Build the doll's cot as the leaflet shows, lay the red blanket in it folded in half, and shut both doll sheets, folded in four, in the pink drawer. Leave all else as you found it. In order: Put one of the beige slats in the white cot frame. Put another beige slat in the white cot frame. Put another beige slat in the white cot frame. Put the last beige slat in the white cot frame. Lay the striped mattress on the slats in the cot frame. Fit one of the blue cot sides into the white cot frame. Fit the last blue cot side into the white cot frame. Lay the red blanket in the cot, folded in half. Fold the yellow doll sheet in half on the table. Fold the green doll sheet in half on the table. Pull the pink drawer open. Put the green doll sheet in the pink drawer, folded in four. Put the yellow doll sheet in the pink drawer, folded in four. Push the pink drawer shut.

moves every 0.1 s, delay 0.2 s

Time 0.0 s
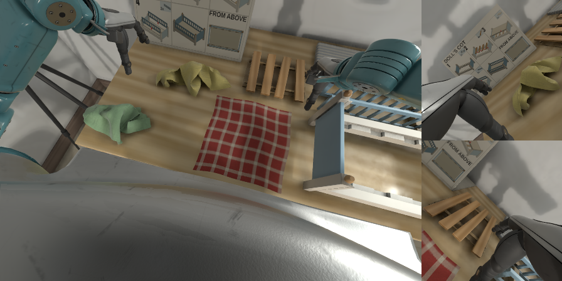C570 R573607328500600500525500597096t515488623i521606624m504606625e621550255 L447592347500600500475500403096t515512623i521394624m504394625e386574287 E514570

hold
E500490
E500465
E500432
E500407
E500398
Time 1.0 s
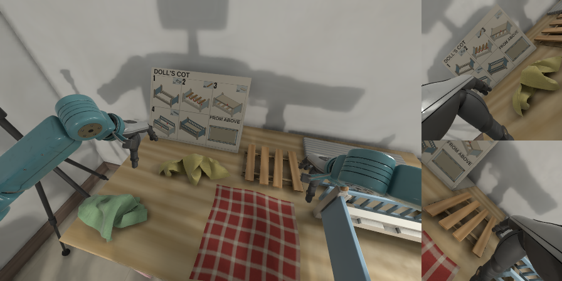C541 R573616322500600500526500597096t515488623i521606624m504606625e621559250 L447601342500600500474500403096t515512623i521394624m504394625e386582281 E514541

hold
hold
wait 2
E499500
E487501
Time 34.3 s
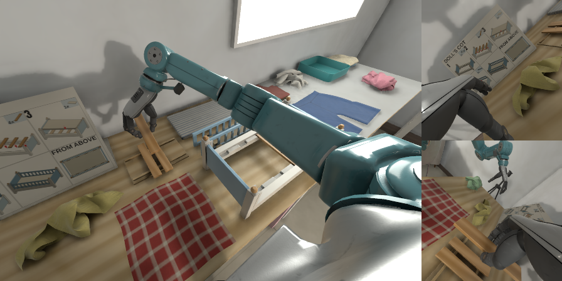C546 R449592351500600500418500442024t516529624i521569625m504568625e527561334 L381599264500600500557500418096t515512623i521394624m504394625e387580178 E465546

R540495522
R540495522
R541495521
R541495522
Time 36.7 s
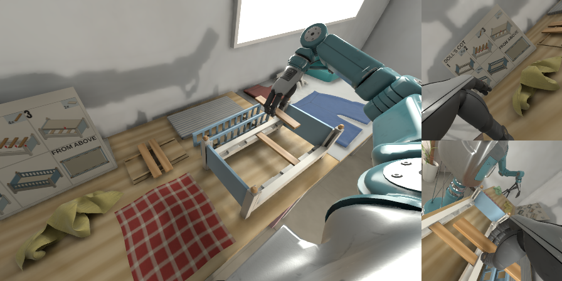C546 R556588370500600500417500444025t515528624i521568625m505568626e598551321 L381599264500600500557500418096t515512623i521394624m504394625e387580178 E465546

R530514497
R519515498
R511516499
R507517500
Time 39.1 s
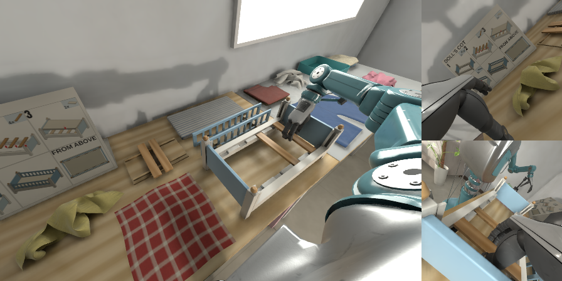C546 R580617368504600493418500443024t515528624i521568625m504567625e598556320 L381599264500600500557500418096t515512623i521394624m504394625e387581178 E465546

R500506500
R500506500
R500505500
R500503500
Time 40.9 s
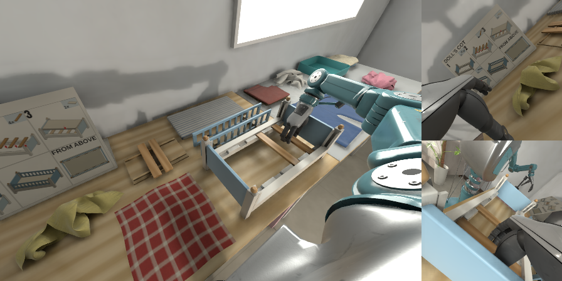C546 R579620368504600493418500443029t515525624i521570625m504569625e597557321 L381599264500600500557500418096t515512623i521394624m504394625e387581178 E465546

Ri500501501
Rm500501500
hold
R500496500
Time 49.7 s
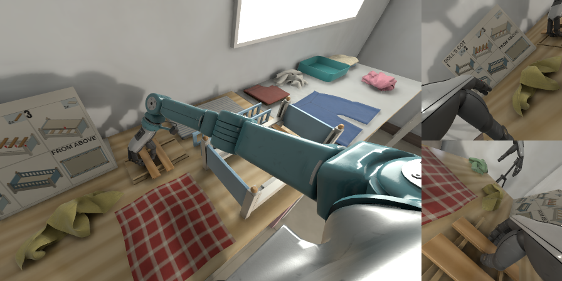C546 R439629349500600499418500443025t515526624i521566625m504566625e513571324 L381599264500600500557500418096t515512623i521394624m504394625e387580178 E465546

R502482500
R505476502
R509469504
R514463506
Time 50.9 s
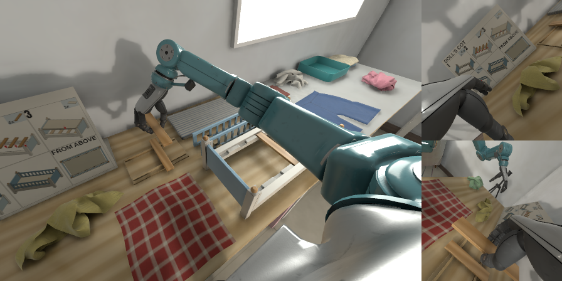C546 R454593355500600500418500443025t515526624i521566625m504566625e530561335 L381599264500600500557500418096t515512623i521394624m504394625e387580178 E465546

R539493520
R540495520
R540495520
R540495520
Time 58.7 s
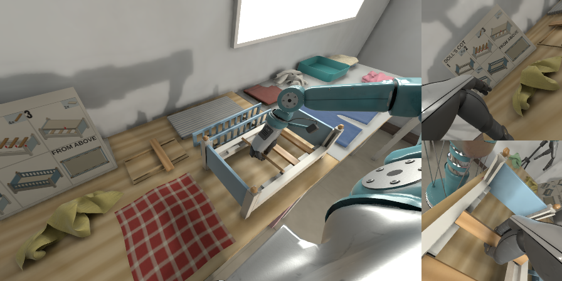C546 R547620346525596516413529460000t516544621i522552624m504552623e608542312 L381599264500600500557500418096t515512623i521394624m504394625e387581178 E465546

R499501499506501492500
R500501499505500492500
R500501499505500492500
R499502500505501493500
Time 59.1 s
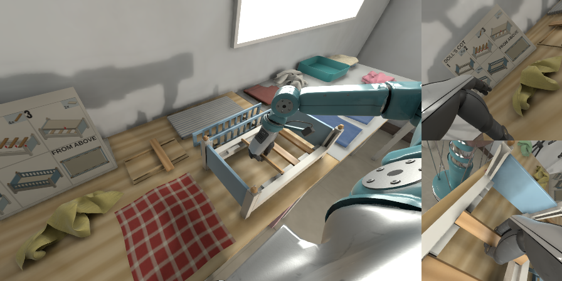C546 R547620345537590524418544464000t516544621i522552624m504552623e607545313 L381599264500600500557500418096t515512623i521394624m504394625e387581178 E465546

R499503500
R500503500
R501504500
R501504500
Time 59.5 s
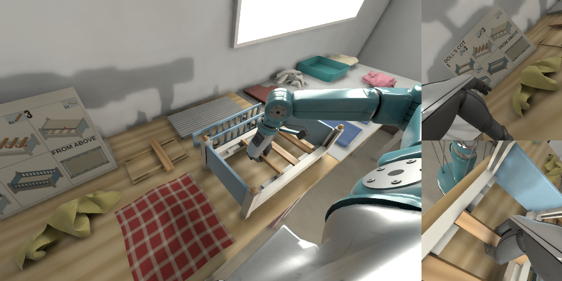C546 R547620345546584529422553468000t516544621i522552624m504552623e605549314 L381599264500600500557500418096t515512623i521394624m504394625e387581178 E465546

R500503500
hold
hold
hold
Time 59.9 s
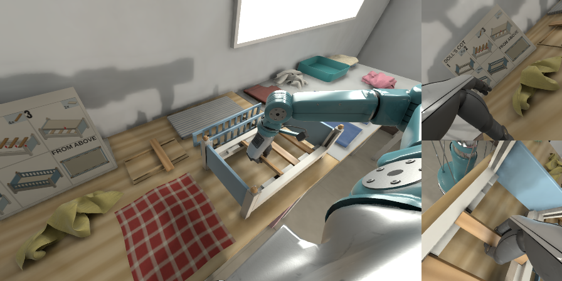C546 R547622346546584529422553468000t516545621i522552624m504552623e605549314 L381599264500600500557500418096t515512623i521394624m504394625e387581178 E465546

Rt501506498i499494498m500502501
Rt500489502i500510501m500515503
Rt499469504i500527502m499528503
Rt500465503i500531501m500530502
Rt500471501i499526500
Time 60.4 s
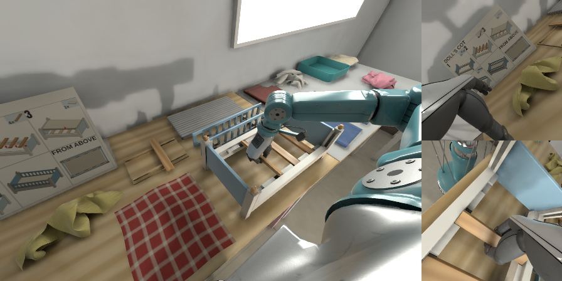C546 R547622345546584529422553468002t516541622i522556625m504560625e605549314 L381599264500600500557500418096t515512623i521394624m504394625e387581178 E465546

Rm501511499
hold
hold
Rm500501500
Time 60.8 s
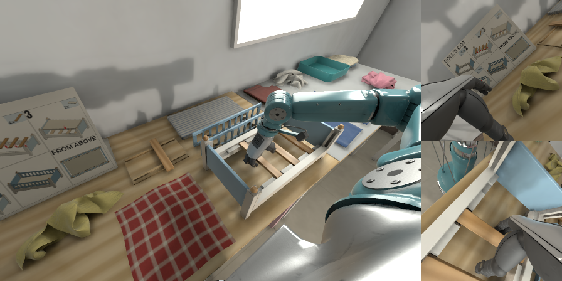C546 R547622345546584529422553468063t515508624i521587625m504586625e605549314 L381599264500600500557500418096t515512623i521394624m504394625e387581178 E465546

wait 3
R498499499497498503500
R496497497494496507500
R495497497493496509500
R495497497493496509500
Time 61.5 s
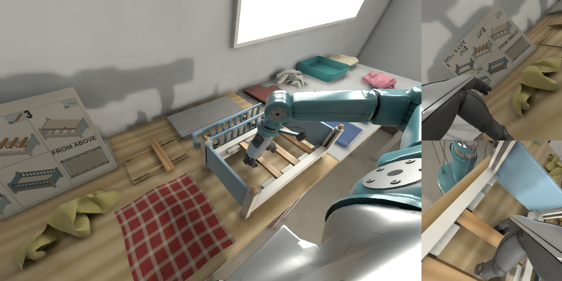C546 R547622345544585528421552466066t515506624i521587625m504587625e605549314 L381599264500600500557500418096t515512623i521394624m504394625e387581178 E465546

R496496498493496509500
R497495498493496509500
R498495499493496509500
R498494500493497509500
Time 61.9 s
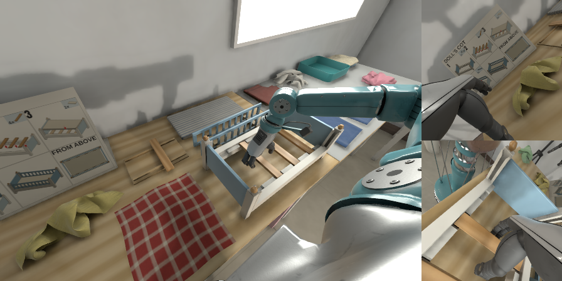C546 R544621344532592522418539458066t515506624i521587625m504587625e606546313 L381599264500600500557500418096t515512623i521394624m504394625e387581178 E465546

R499493501492497509500
R500492501492497509500
R500491501493497509500
R500490501494498508500
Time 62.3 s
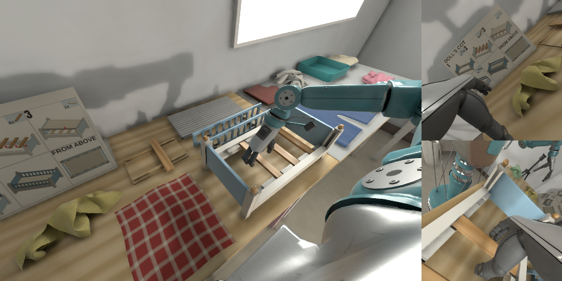C546 R543618343517598512416521449066t515506624i521587625m504587625e607544313 L381599264500600500557500418096t515512623i521394624m504394625e387581178 E465546

R500486501495498506500
R500482501496498505500
R500479501497499504500
R499481501497499503500
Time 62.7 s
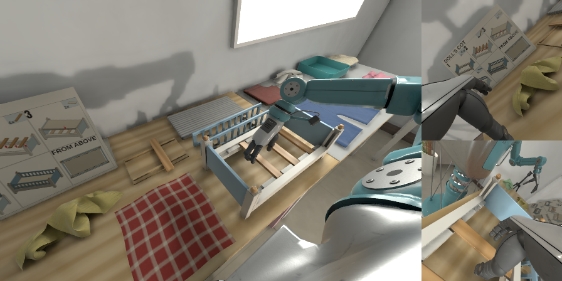C546 R542614343505600504417506445066t515506624i521587625m504587625e608543312 L381599264500600500557500418096t515512623i521394624m504394625e387581178 E465546

R499488501498500502500
R500496500499500501500
hold
hold
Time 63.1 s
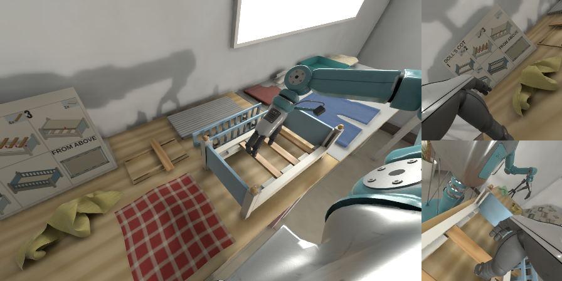C546 R542606343500600500417500444066t515506624i521587625m504587625e608541312 L381599264500600500557500418096t515512623i521394624m504394625e387581178 E465546

R500500500
R500503500t500506500i500495500m500495500
R500508499
R500513499i500495500m500495500
R500514499t500505500i500495500m500495500
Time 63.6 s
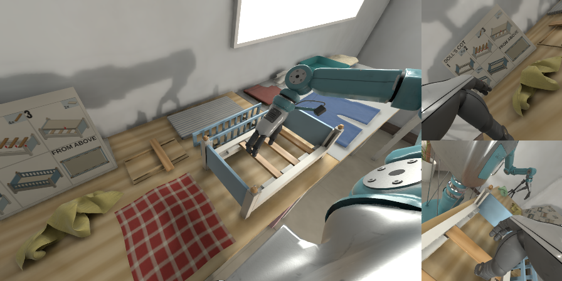C546 R542606343500600500417500444065t515507624i521587625m504586625e608541312 L381599264500600500557500418096t515512623i521394624m504394625e387581178 E465546

R501514499t500504500i500495500m500495500
R501513498t500504500
R500511499t500504500i500497500m500499500
R499510500t499501500i500499500m500499500
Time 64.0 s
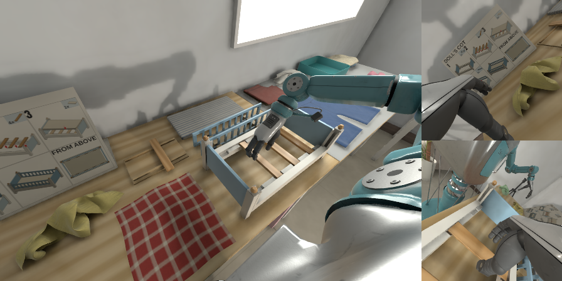C546 R542612343500600500417500444051t516514624i521580625m504579625e608543312 L381599264500600500557500418096t515512623i521394624m504394625e387581178 E465546

R500509500t500504500i500497500m500498500
R500509500t499500500i500499500m500499500
R500507500i500501500
R500504500t500499500i500501500
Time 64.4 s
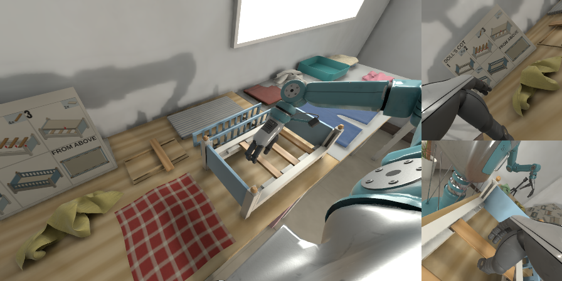C546 R542616343500600500417500444046t515516624i521577625m504578625e607545313 L381599264500600500557500418096t515512623i521394624m504394625e387581178 E465546

hold
hold
R501500501
R502500502
R503500502
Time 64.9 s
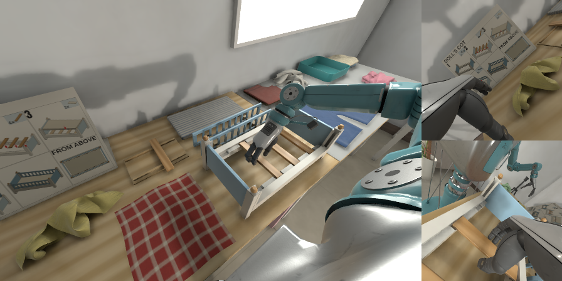C546 R542618343500600500417500444045t515517624i521577625m504577625e607546313 L381599264500600500557500418096t515512623i521394624m504394625e387581178 E465546

R503499502
R503500502
R503500502
R503500502
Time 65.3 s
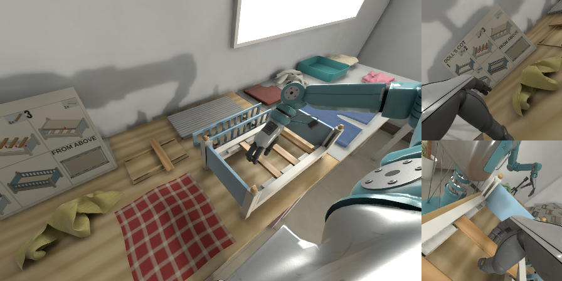C546 R543618343500600500417500444045t515517624i521577625m504577625e607545313 L381599264500600500557500418096t515512623i521394624m504394625e387581178 E465546

R503500502
hold
hold
hold
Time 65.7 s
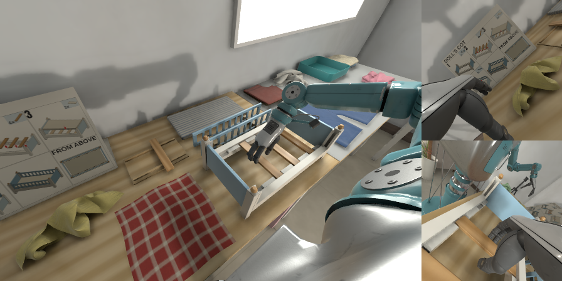C546 R544618344500600500417500444046t515517624i521578625m504578625e607545313 L381599264500600500557500418096t515512623i521394624m504394625e387581178 E465546

R499493499
R498485499i500498500
R496479499
R493475500
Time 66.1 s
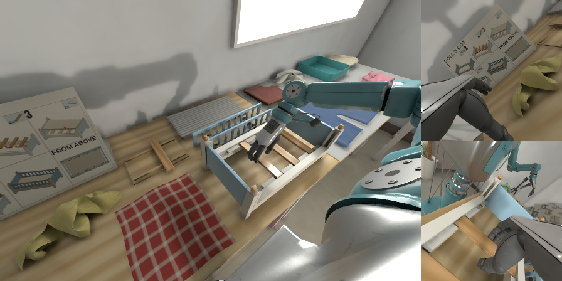C546 R544616344500600500417500444046t515517624i521578625m504578625e607545313 L381599264500600500557500418096t515512623i521394624m504394625e387581178 E465546

R490467502i500501500
R487460504i500501500
R483460506
R479465509
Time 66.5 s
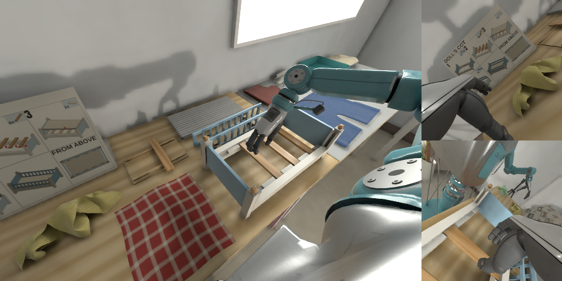C546 R542606344500600500417500444045t515517624i521577625m504577625e608542312 L381599264500600500557500418096t515512623i521394624m504394625e387581178 E465546

R473472513e479524520
R468477515e471524525
R463482517
R460488518
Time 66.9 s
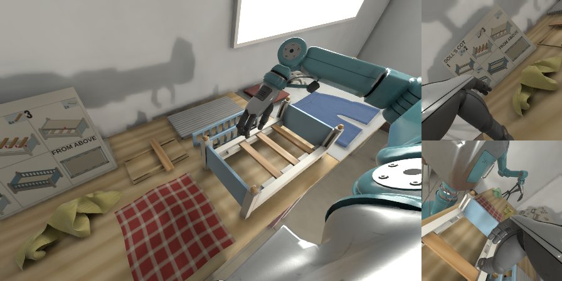C546 R531590349500600500417500444045t515517624i521577625m504577625e602549317 L381599264500600500557500418096t515512623i521394624m504394625e387581178 E465546

R458492517
R457495514
R456498512
R455501510
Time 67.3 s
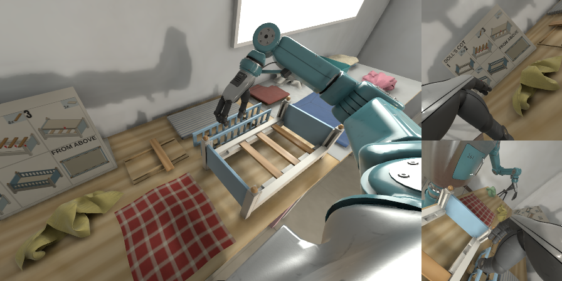C546 R514585356500600499417500444045t515517624i521577625m504577625e585558329 L381599264500600500557500418096t515512623i521394624m504394625e387580178 E465546

R455504509
R455505508
R455506507
R455507506
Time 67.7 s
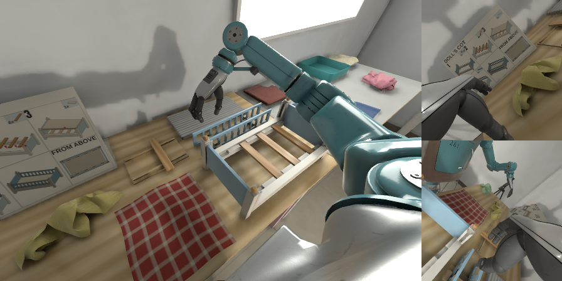C546 R495585361500600499417500444045t515517624i521577625m504577625e567561335 L381599264500600500557500418096t515512623i521394624m504394625e387580178 E465546

R456509505
R458513502
R461519498e469500498
R464523495
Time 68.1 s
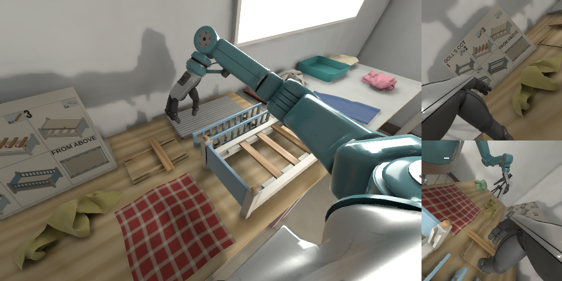C546 R477589363500600499417500444045t515517624i521577625m504577625e549560338 L381599264500600500557500418096t515512623i521394624m504394625e387580178 E465546

R466527492
R468531490
R469533489
R472533490
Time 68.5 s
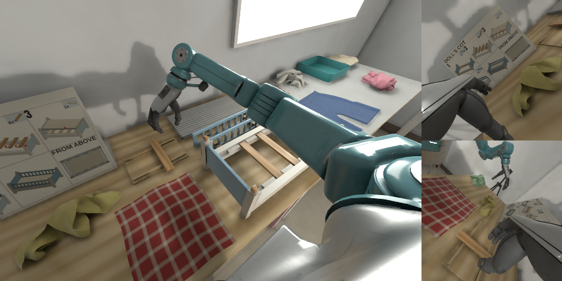C546 R463598361500600499417500444045t515517624i521577625m504577625e536562336 L381599264500600500557500418096t515512623i521394624m504394625e387580178 E465546

R480530492
R488526496
R494523498
R498523499
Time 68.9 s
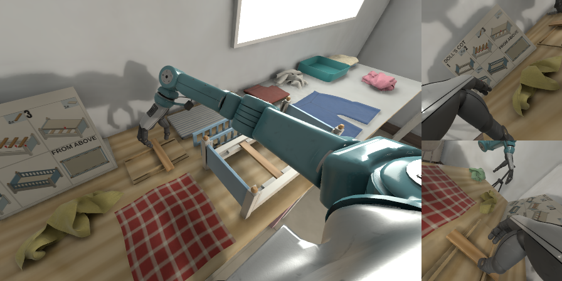C546 R451612357500600499417500444045t515517624i521577625m504577625e526566332 L381599264500600500557500418096t515512623i521394624m504394625e387580178 E465546

R500522500
R500520500
R500517500
R500513500
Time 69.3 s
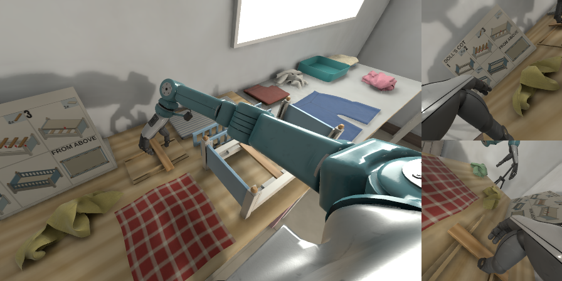C546 R450622357500600499417500444045t515517624i521577625m504577625e523570330 L381599264500600500557500418096t515512623i521394624m504394625e387580178 E465546

R500511500
R500511500
R500507500
hold
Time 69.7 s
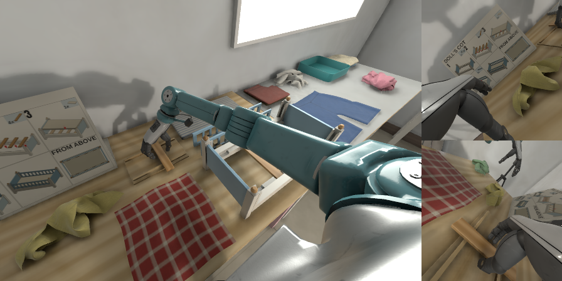C546 R450627357500600500417500444045t515517624i521577625m504577625e522572328 L381599264500600500557500418096t515512623i521394624m504394625e387580178 E465546

hold
Rt500505500i500495500m500495500
hold
Ri500495500m500495500
Rt500504500i500495500m500495500
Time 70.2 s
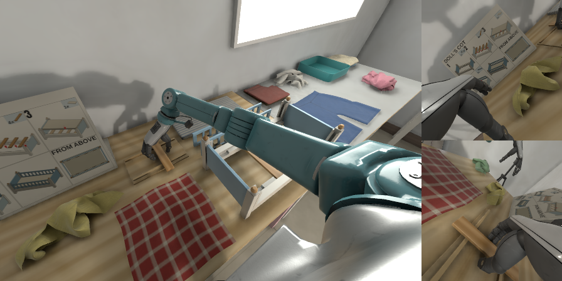C546 R450629357500600500417500444044t515517624i521577625m504576625e521572328 L381599264500600500557500418096t515512623i521394624m504394625e387580178 E465546

Rt500504500i500495500m500495500
Rt500504500i500495500m500495500
Rt500504500i500495500m500495500
Rt500505500i500495500m500495500
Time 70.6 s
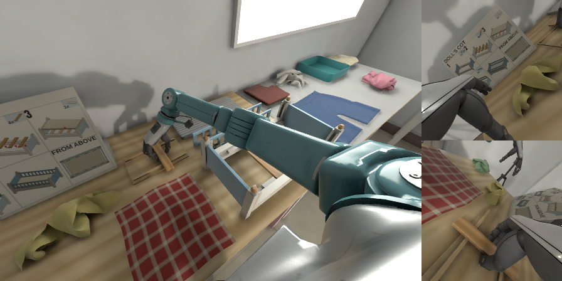C546 R450629357500600500417500444031t515522624i521569625m504569625e521572328 L381599264500600500557500418096t515512623i521394624m504394625e387580178 E465546

Rt499500500i500495500m500498500
Rt500504499i500498499
Rt500510498i500495499m500498499
Rt501517496i500492497m500496498
Rt501517496i499491497m500495498
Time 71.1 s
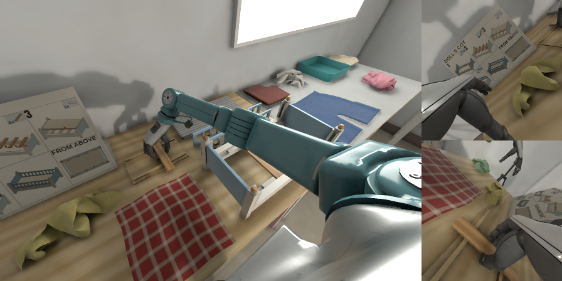C546 R450629357500600500417500444027t515523625i521565625m504565626e521572328 L381599264500600500557500418096t515512623i521394624m504394625e387580178 E465546

Rt501517496i499489497m500494498
hold
Ri500490497m500494498
hold
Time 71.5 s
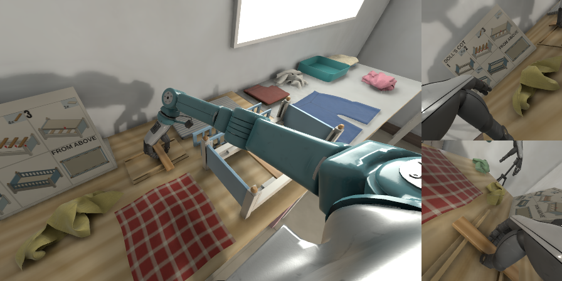C546 R450629357500600500417500444025t515525624i521565625m504565625e521572328 L381599264500600500557500418096t515512623i521394624m504394625e387580178 E465546

R500499500
R500493500
R500486501
R500483501
R501481501
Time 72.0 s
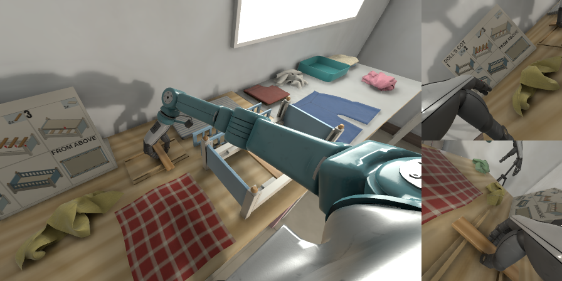C546 R450628357500600500417500444025t515525624i521565625m504565625e522572328 L381599264500600500557500418096t515512623i521394624m504394625e387580178 E465546

R505473502
R509464503e515486510
R512458504
R514457505
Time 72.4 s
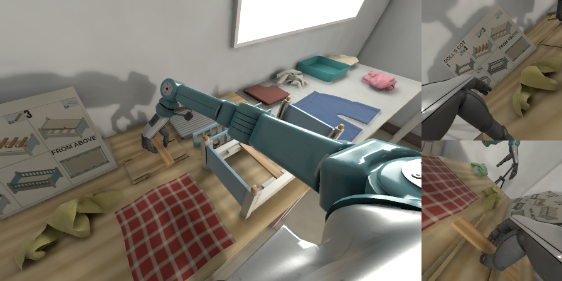C546 R451619357500600500417500444025t515525624i521565625m504565625e525570330 L381599264500600500557500418096t515512623i521394624m504394625e387580178 E465546

R516458506
R518459507
R523466509
R529474511
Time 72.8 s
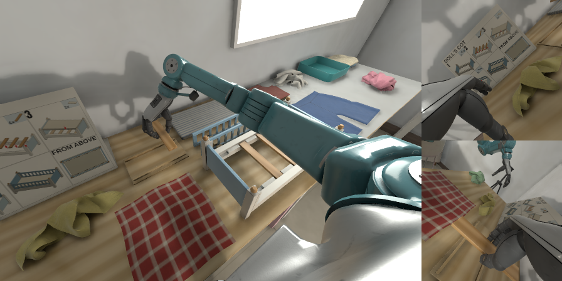C546 R457601359500600500417500444025t515525624i521565625m504565625e531563335 L381599264500600500557500418096t515512623i521394624m504394625e387581178 E465546

R535482513
R540488514
R543491515
R543492516
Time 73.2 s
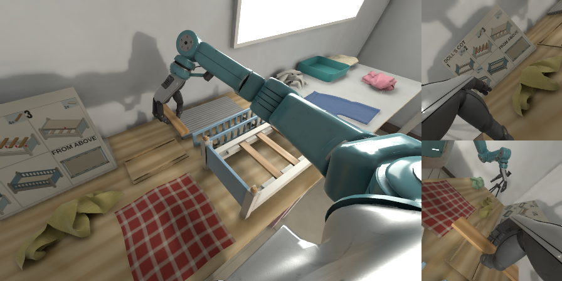C546 R469589364500600500417500444025t515525624i521565625m504565625e539559337 L381599264500600500557500418096t515512623i521394624m504394625e387581178 E465546

R543492515e528493502
R542493512
R540493504
R537495494
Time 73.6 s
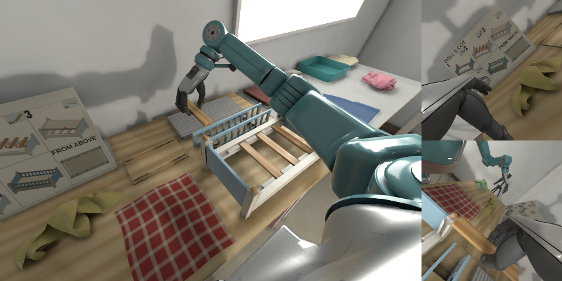C546 R487586370500600500417500444025t515525624i521565625m504565625e552558338 L381599264500600500557500418096t515512623i521394624m504394625e387581178 E465546

R533498481
R529500471t502517495
R527501465
R526501462
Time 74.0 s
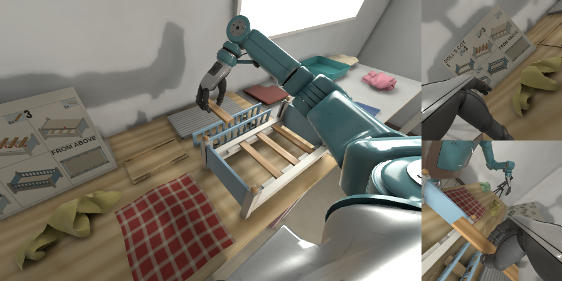C546 R503584368500600500417500444025t515525624i521565625m504565625e566558336 L381599264500600500557500418096t515512623i521394624m504394625e387580178 E465546

R526501461e546492480
R526501460
R526502461
R525503462
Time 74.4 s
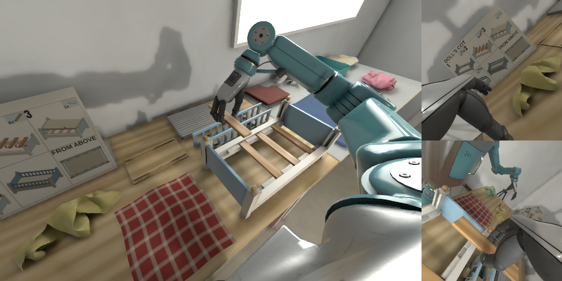C546 R512584354500600501417500444025t515525624i521565625m504565625e585558329 L381599264500600500557500418096t515512623i521394624m504394625e387581178 E465546

R520508468
R514515475
R507522483
R501527490
